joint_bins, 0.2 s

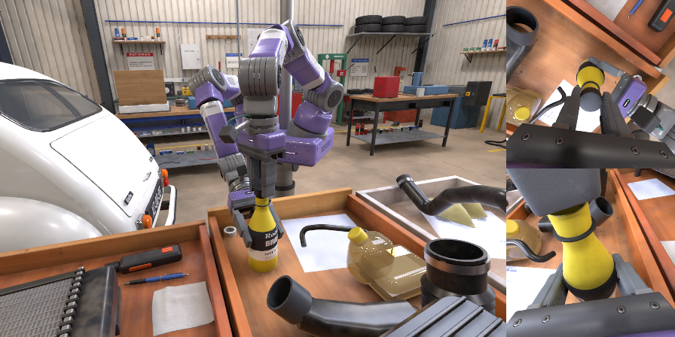R joints -11 80 12 77 145 23 -12, 601 210 92, 55 70 -45, 79 -62 0, 67. L joints -22 63 -53 60 27 69 139, 597 205 208, 0 0 -100, -40 -92 0, 32. Torso joints 330. Camera 1063 447 443, -82 -46 -34, -48 88 -2

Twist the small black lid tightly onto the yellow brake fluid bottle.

128 128 128 128 128 128 128 156 128 129 129 129 128 126 128 71 128
